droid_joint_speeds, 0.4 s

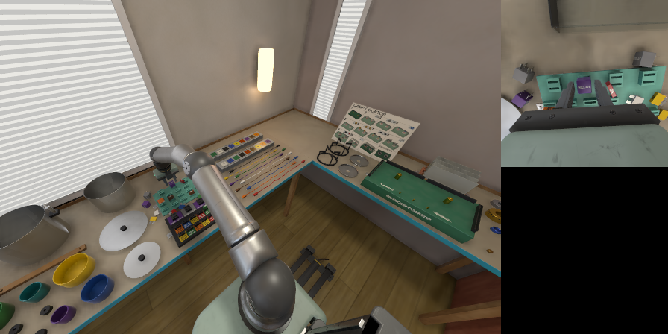R joints 8 71 27 49 -31 55 15, 781 30 56, 17 0 -99, 0 -100 0, 38. Torso joints 536. Base. Camera -4 96 773, 56 -47 -68, -65 -76 0

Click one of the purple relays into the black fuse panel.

[0.02, 0.05, 0.06, -0.03, -0.08, 0.00, 0.02, 0.65, -0.003, 0.000, 0.000, 0.000]
